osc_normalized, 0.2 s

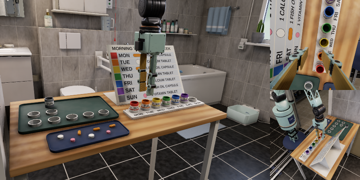R 752 -135 98, 0 -2 -100, -100 1 0, 50. Camera 52 356 356, 81 -50 -30, -51 -86 6

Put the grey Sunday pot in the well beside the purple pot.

[0.077, 0.285, 0.000, 0.000, 0.000, 0.000, 0.43]
